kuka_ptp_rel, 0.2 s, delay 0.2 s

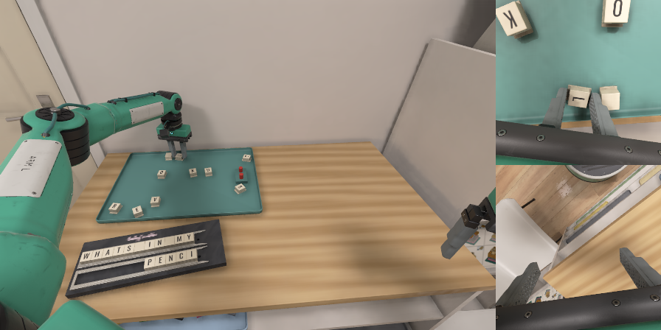R joints 107 52 -89 123 -73 97 -108, 454 -211 231, 0 0 -100, 0 100 0, 110. L joints 91 50 -109 47 103 -77 9, 705 593 26, 0 0 -100, -24 97 0, 32. Torso joints 592. Base. Head 25 38. Camera 134 37 556, 72 33 -61, 42 -91 0

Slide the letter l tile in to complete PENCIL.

L: GRIP(0.0)
